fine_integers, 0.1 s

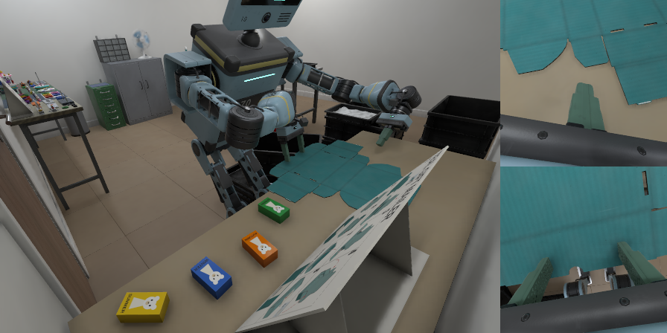R 351 -1 22, 26 1 -97, 3 -100 0, 88. L 576 251 48, -10 -69 -71, -93 33 -19, 0. Base. Camera 870 -717 478, -64 58 -50, 69 72 -5
35119,-76,2229,-31070,-522,-4043,8775,57571,25116,4760,13765,-21085,7726,0,0,0,0

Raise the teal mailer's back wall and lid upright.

35174,-50,717,-30987,-522,-4600,8775,58635,25257,4820,15219,-18104,8736,0,6,2,1
